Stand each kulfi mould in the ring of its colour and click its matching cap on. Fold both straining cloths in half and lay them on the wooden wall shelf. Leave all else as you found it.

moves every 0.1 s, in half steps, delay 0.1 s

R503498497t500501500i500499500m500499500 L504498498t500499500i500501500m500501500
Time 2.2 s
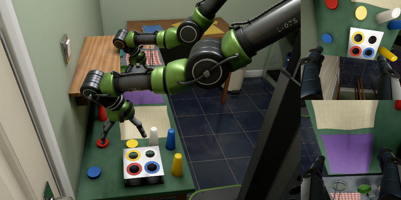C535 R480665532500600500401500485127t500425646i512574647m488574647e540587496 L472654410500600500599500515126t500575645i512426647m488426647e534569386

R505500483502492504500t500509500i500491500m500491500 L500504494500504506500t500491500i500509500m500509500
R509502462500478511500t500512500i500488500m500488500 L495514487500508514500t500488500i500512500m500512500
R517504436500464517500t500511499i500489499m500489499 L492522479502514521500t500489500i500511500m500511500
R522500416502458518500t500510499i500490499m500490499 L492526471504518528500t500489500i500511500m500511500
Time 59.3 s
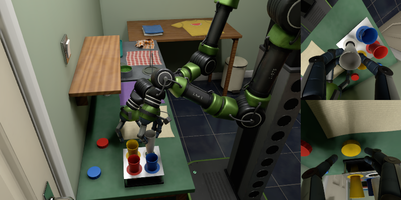C535 R475693444504593462600499508061t500461645i512539647m488538647e560635516 L495665419500600498437499423034t500525645i512475647m488475647e587640427

R503520497527500504500t500505500i500495500m500495500 L503556500t500491497
Rt500505500i500495500m500495500 L503554503
Rt500505500i500495500m500495500 L503542503t500491498
Rt500505500i500495500m500495500 L501528501
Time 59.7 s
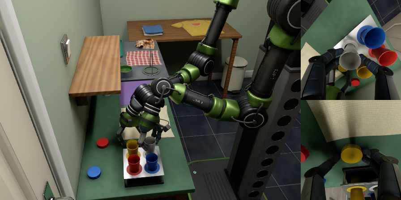C535 R475696443502597477600500508050t500467645i512535647m488533647e558633513 L495675419500600498437499423034t500525645i512475646m488475647e590640427

R500502503500500500500t500501500i500495500m500495500 L500516500
Rt500499500i500495500m500500499
hold
hold
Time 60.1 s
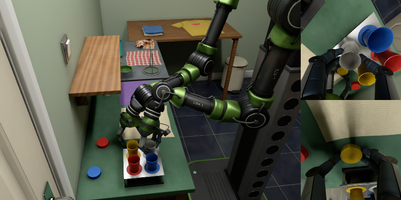C535 R475696443503597477600499508050t500467645i512534647m488532647e558633512 L495678419500600498437499423034t500526645i512475646m488475647e591640427

hold
R500494503490500502500i500494500m500501501 L501496501t500493498i500505499m500506499
R500484503480500501500 L501492501t500498500i500502500m500502500
R501468501476504499500t500503499i500499499m500499500 L501484501t500501500i500499500m500499500
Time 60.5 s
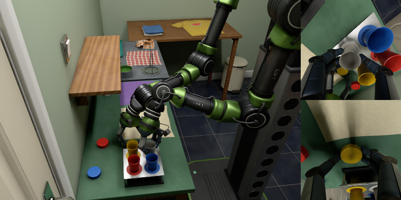C535 R475696443503597475600499508049t500466645i512532647m488533646e558634514 L495677419500600498437499423034t500526645i512475647m488474647e591640427

R504454498476510499500t500508499i500498499m500495499 L501472501t500502500i500498500m500498500
R507440493482518499500t500512497i500494498m500492498 L503456503t500503500i500497500m500497500
R510432487484524499500i500491498m500492499 L504442498t500504500i500496500m500496500
R509426479487528499500t500510498i500490498m500491499 L509438481501500501500t500511500i500490500m500490500
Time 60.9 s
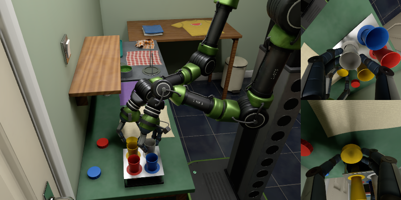C535 R475688442501593462600500501046t500470645i512533647m488532646e561635517 L495672419500600498437499423040t500529645i512472647m488472647e589640427

R509424476490530499500 L519442460503500503500i500491500
R510426469493532499500 L529450437504500504500
R512426464496534499500 L537458420506500506500
R510432457497536500500 L543464405507498507500
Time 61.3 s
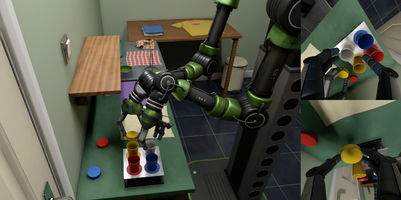C535 R477675438494590457598498483046t500469645i512532646m488531646e562635514 L498663411498600500437499423058t500538645i512463647m488463647e591640426

R510438452500536500500 L548470397507498507500i500499500
R510450449500536500500 L550476395507498510500
R510458443500534500500 L550480395506500508500
R508470445500530500500 L547484401506500508500
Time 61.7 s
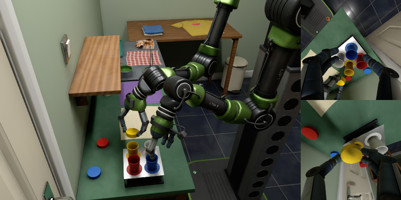C535 R478665429485590459592498462046t500469645i512532646m488531646e560632507 L506658393493600505438500422059t500539645i512463647m488463647e596640425

R507476446503526500500 L541486410504498507500
R504484455503522500500 L535490425504498507500
R503488465503518500500 L528494441
R504494479 L517496464502500504500
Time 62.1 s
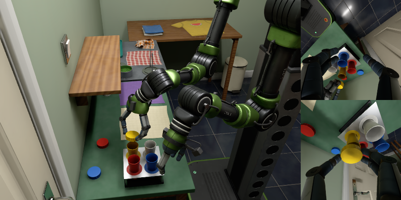C535 R479661420479590463585499448046t500469645i512532646m488531646e557628498 L512656378489599509438500421059t500539645i512462647m488463647e596640425

hold
hold
hold
hold
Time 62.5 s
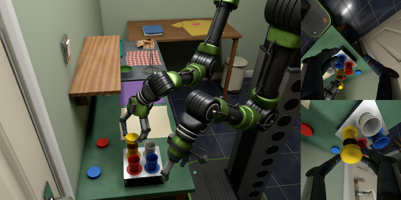C535 R479661418477591464584499445046t500469645i512532646m488531646e557627497 L514656375488599510438500422059t500539645i512462647m488463647e596640425

hold
R503518508499502501500
R505534513497502503500
R505542513
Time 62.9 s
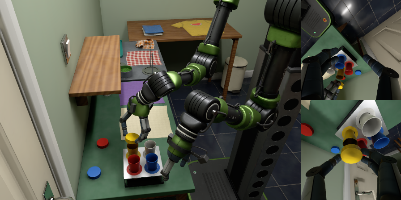C535 R479663418477590464583499445046t500469645i512532646m488531646e557628498 L514656375488599510438500422059t500539645i512462647m488463647e596640425

R503532506
R499520499
R496512493500500500500
R495508490507500496500
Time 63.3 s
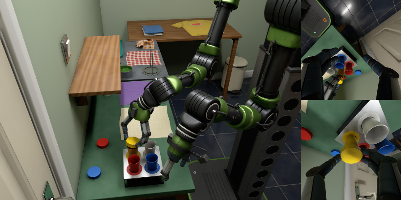C535 R479668419476590463583499444046t500469645i512532646m488531646e558628498 L514656375488599509438500422059t500539645i512462647m488463647e596640425

R496506493515500490500
R498508496526500484500
R500510500529500481500
R501506501522500485500
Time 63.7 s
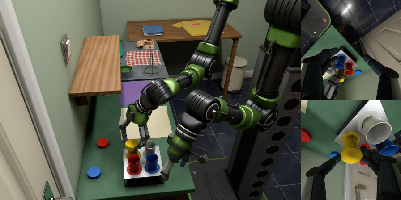C535 R478671418484595475583500444046t500469645i512532646m488531646e553623491 L514656375488599509438500421059t500539645i512462647m488463647e596640425

hold
R503500503
hold
hold
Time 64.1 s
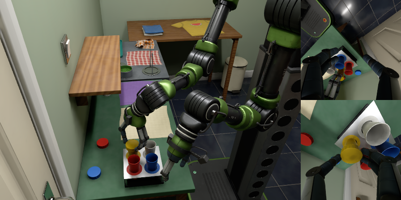C535 R478671418487597480583499444046t500469645i512532646m488531646e551621489 L514656375488599509438500421059t500539645i512462647m488463647e596640425

R501504501t500513497i500489498m500489497
R501510501t500521494i500482496m500483495 L501498501
R501516501t500524492i500480495m500481494
R502520504i500480495m500481495
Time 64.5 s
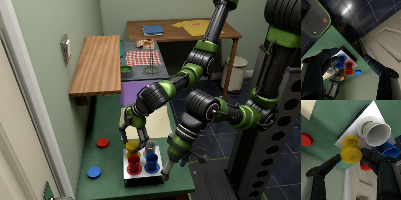C535 R478672418487597480583500444044t500470645i512531646m488530646e551620489 L514656375488599510438500421059t500539645i512462647m488463647e596640425

R502524504i500480495
R502528504m500480495
hold
R502524504
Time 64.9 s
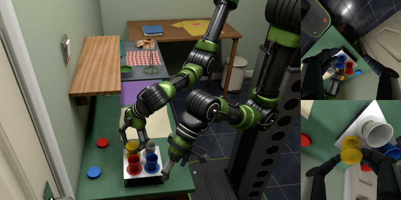C535 R478673417487597479583499444044t500471644i512531646m488530646e551620489 L514655375488599509438500421059t500539645i512462647m488463647e596640425

R503512506
R504498504
R503484503
R503470503
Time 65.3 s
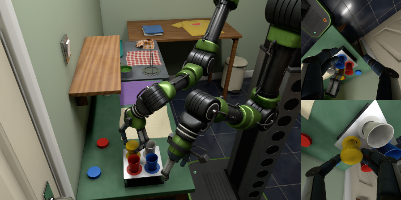C535 R478673418487597480583499444044t500471644i512532646m488531646e551620489 L514656375488599510438500421059t500539645i512462647m488463647e596640425

R503460503
R504460504
R503474503
hold
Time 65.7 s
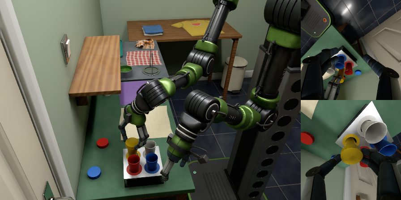C535 R478667418487597480583499444044t500471644i512532646m488531646e551620489 L514655375488599509438500421059t500539645i512462647m488463647e596640425

hold
R500498503
hold
L503498503
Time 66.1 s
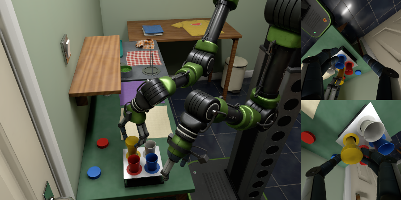C535 R478666418487597480583500444044t500471644i512532646m488531646e551620489 L514656375488599510438500421059t500539645i512462647m488463647e596640425

R503498503
R503502503t500520494i500482496m500484496
R503512503t500516496i500485497m500487497
R503524503t500513498i500487498m500489498
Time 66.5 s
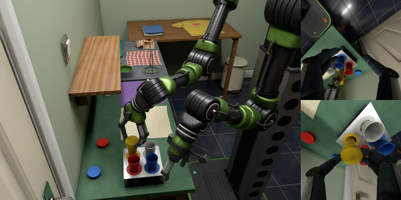C535 R478667418487597480583500444044t500471644i512532646m488531646e551620489 L514656375488599509438500421059t500539645i512462647m488463647e596640425

R504530504t500512498i500489498m500490498
R504528504t500511498i500490498m500491498
R503520503t500511498m500492499
R501510501t500510498i500491499
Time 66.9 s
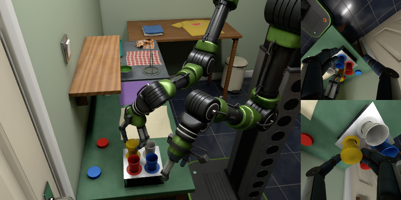C535 R478672418487597480583499444045t500470645i512532646m488531646e552621489 L514656375488599510438500421059t500539645i512462647m488463647e596640425

R501504501
Ri500492499m500493499
Rt500509499
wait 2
R503498503t500505499i500495499m500496499 L493500513500502500500t500504500i500496500m500495500
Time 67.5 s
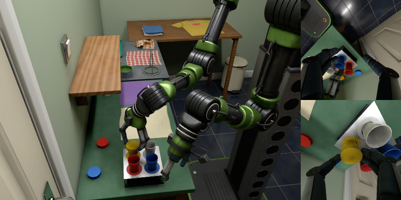C535 R478673418487597480583500444045t500470645i512532646m488531647e552621489 L514656375488599510438500422060t500539645i512462647m488462647e596640425

R503494503t500501500i500499500m500499500 L484502526501504501500
R503486503t500499500i500501500m500501500 L476504537504504501500
R501476501t500498500i500503500m500503500 L469504545506506503500i500498500
R501462501t500497500i500504500m500504500 L466506550506506503500
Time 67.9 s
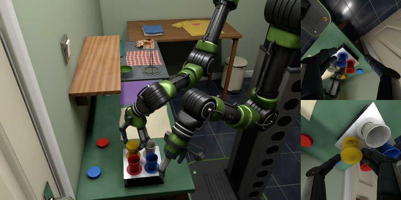C535 R479670418487597480583500444050t500467645i512535647m488534647e552621489 L509657381487598512436501423067t500543645i512459647m488458647e596640425

R500454506t500493500i500506500m500506500 L462506555506508503500
R501458523499502504500t500490500i500507500m500508500 L458508559507508504500
R498472542497502506500 L454510563507508504500
R498490567497504509500 L452510568509508505500
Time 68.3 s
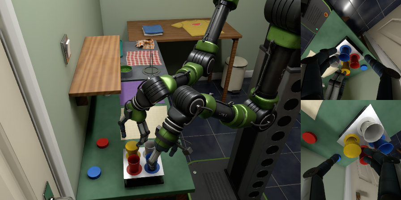C535 R478664421485597479583501444065t500459645i512541647m488540647e553622491 L503658389487598516433503426068t500543645i512458647m488458647e594640424

R492502584496504510500 L451512569507510504500
R487512601496504513500 L448512569509510505500
R479518612493504513500 L447514571510510504500
R472522622495504511500 L445514569510510504500
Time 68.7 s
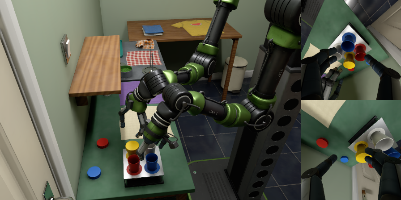C535 R475666439477595476581505442068t500457645i512542647m488542647e558630503 L492661403486596522428505431068t500543645i512458647m488458647e591640424

R468524627493506510500 L444516571509512505500
R462526630495506509500 L442518569509512505500
R461528631495506509500 L442522567509510505500
R460528630493504507500 L441522565509510505500
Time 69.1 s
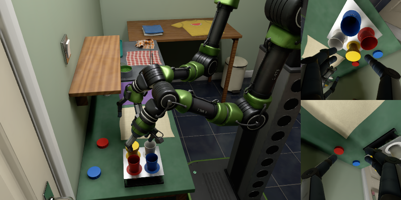C535 R468671461472592474579506439068t500457645i512542647m488542647e563636517 L482664415485595528423507436068t500543645i512458647m488458647e585639424

R457528630493504507500 L439524564507510507500
R455528629493504507500 L439526561507512507500
R454528627493506507500 L439530555507512507500
R452528626494506506500 L438532551507512507500
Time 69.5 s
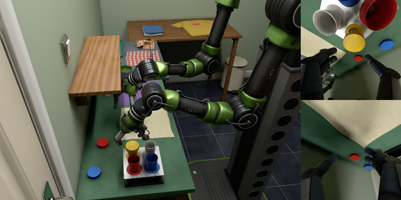C535 R461675481469590471577507437068t500457645i512542647m488542647e568638526 L472669424484593533419507441068t500543645i512458647m488458647e579638424

R452530626493506504500 L438536548507510507500
R452530626493504504500 L438538546506510508500
R452530626493504504500 L439538541506510508500
R450528626494504503500 L442540538504510507500
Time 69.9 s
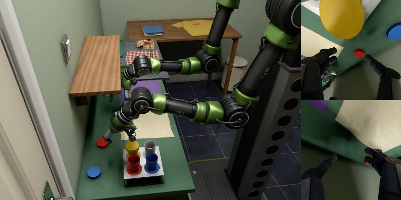C535 R451681505466588467575505435068t500457645i512542647m488542647e569639531 L460676433483591538415506448068t500543645i512458647m488458647e572637425

R450526626496506502500 L442538536504510507500
R450526626496506502500 L446540534504510507500
R448526624 L450538532504508507500
R449526620496504502500 L454538528503506508500
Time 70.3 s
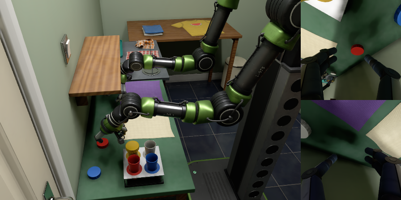C535 R442686527464587466574504432068t500457645i512542647m488542647e563638535 L450683439482589541412504453068t500543645i512458647m488458647e564634425

R452522614497504500500 L458534527503506508500
R456520604499504499500 L464532524
R459514593498504496500 L468526522503504506500
R464510576 L476520519
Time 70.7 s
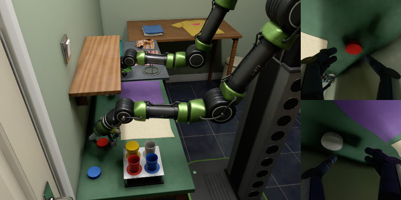C535 R435690543465587465572502431068t500457645i512542647m488542647e553635540 L444688443480588543411502455068t500543645i512458647m488458647e558631426

R472506559500502494500 L482514513499502504500
R484502534 L490508507
L497502503
hold
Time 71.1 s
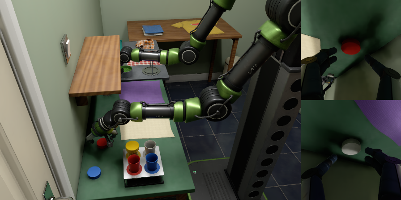C535 R431691551467587465572499431068t500457645i512542647m488542647e547632543 L441691445479588543410500456068t500543645i512458647m488458647e555630427

hold
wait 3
R501498499 L501498499
R501498496 L500498497
hold
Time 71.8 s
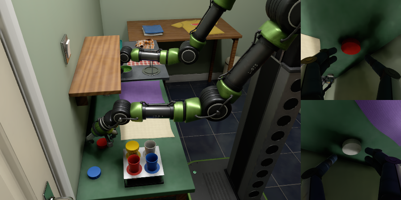C535 R431691551467587465572500430068t500457645i512542647m488542647e547632543 L441691445479588543410500456068t500543645i512458647m488458647e555630427

hold
hold
hold
R500508497511500488500t500505500i500495500m500495500 L503510500487500493500t500495500i500505500m500505500
R500520494522500480500 L501522501474500487500
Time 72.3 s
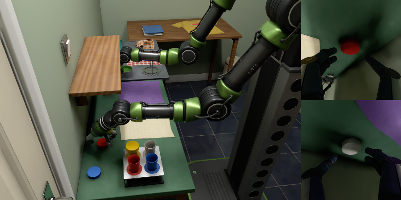C535 R431691550467588465572500430068t500457645i512542647m488542647e547632542 L441691445479588542410500456067t500543645i512458647m488458647e555630427

R498528493530500471500t500505500i500495500m500495500 L500530503464500483500t500495500i500505500m500505500
R498530496532500469500t500505500i500495500m500495500 L500530503463500481500t500495500i500505500m500505500
R500518497523500478500t500505500i500495500m500495500 L501520501471500487500t500495500i500505500m500505500
R501508499t500505500i500495500m500495500 Lt500495500i500505500m500505500
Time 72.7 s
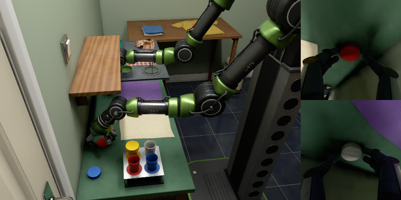C535 R431696550483597482572499430054t500465645i512535647m488535647e538627540 L441696445489597523410500456053t500535645i512465647m488465647e548626431

Rt500505500i500495500m500495500 Lt500495500i500505500m500505500
Rt500505500m500495500 Lt500495500i500505500m500506500
Rt500500499i500495500m500499500 Lt500501500i500505500m500501500
Rt500502500i500499500m500498500 Lt500501500i500505500
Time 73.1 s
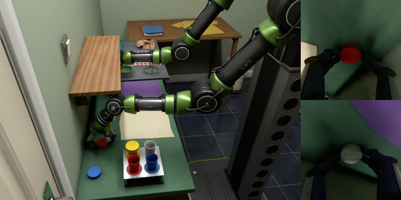C535 R431696550485597484572499430048t500468645i512533647m488532647e537627540 L442696445490597520410500456049t500533646i512467647m488468647e547625432

Rt500506499i500496499m500495499 Lt500496499i500503499m500503499
Rt500511498i500492499m500492498 Lt500491498i500505499m500507498
Rt500512497i500491498m500491498 Lt500487497i500509498m500510498
Ri500490498m500490498
Rt500510498 Lm500510498
R503498500500500503500 L501498499501500501500
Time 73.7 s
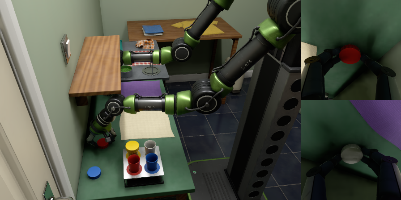C535 R431696550485597483572499430046t500470645i512533646m488532647e537627540 L442696445491598520410500456046t500530645i512467646m488468647e547625432

R503490500492500509500i500490499 L501492499510500507500
R506482497485500516500 L503484494520500511500
R517476483481498523500 L508474488526498513500
R532472464482498525500 L514466480526498513500
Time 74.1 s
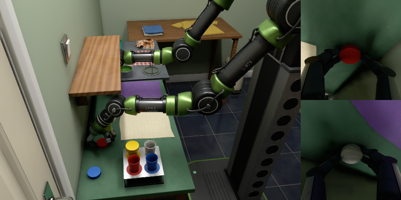C535 R431695550480596478572500430045t500470645i512532646m488531647e542630540 L441695445487596527410500456045t500530645i512468646m488468647e551628430

R548470438484496523500 L522462471524496512500
R554468419485496519500 L526460464521494509500
R561468404488494516500 L530454460519492507500
R564466392489494512500 L533450457513490504500
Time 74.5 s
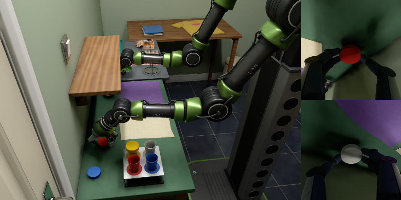C535 R438690539468590469573503432045t500470645i512532647m488531647e557636537 L444689440480590539412501453045t500530645i512468646m488468647e559632426

R566466386492494509500 L536446454510490501500
R568464385494494506500 L538444454507488501500
R568466385497492503500 L541442451506486500500
R568466385496492502500 L544442451504486498500
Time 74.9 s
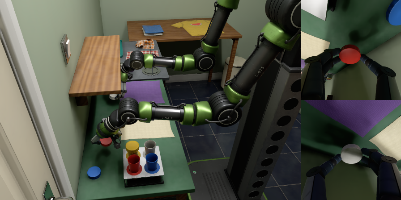C535 R451683517465586464576504435045t500470645i512532647m488531647e570639534 L451678431475587543416503446045t500530645i512468646m488468647e566635423

R566466384497492500500 L545444446500486497500
R566466384499494499500 L547446448500486497500
R565466382500494497500 L548450446498486496500
R565466382500494497500 L551454446498486496500
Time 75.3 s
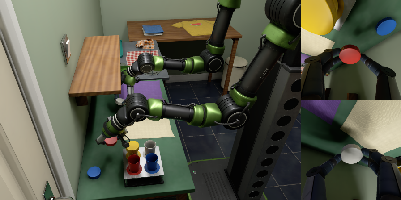C535 R462678496466586463578503437045t500470645i512532647m488531647e576640533 L459669422473587541421504439045t500530645i512468646m488468647e572637422

R566468381498492496500 L554462446496486496500
R568468382500492494500 L555468448494486497500
R566466384501494496500 L555476448494486497500
R566466384501494496500 L552480450494486497500
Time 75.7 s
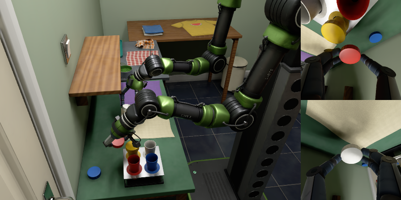C535 R473672476470587462580502441045t500470645i512532647m488531647e577640530 L468663412471588536426504433045t500530645i512468646m488468647e578638422

R565468385501496496500 L551486452494488497500
R562468388503496494500 L548490455494488497500
R558470395503496494500 L546494461494490497500
R554472405501496496500 L541496465494492497500
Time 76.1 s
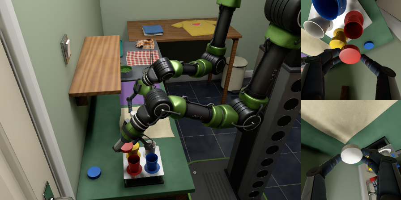C535 R484667456473589463582501442045t500470645i512532647m488531647e574639524 L476661404470590531432502427045t500530645i512468646m488468647e584639422

R546478422500496497500 L535498472494494497500
R535482440 L528500479496494499500
R522490465500498497500 L517500488
R511494483
